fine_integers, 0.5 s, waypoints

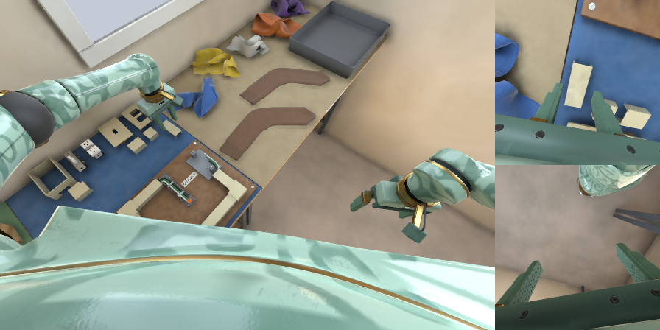R 277 -299 114, -1 0 -100, 0 100 0, 110. L 518 344 52, -1 0 -100, -87 50 1, 43. Base. Camera 92 8 645, 45 6 -89, 14 -99 0
27696,-29906,11378,-25,-31347,-9,11000,51799,34433,5196,15651,-27153,-48,4344,0,0,0

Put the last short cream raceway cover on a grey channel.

27659,-29895,11389,-24,-31349,-12,11000,51816,34562,1976,15771,-27160,-12,4344,-3,-2,0
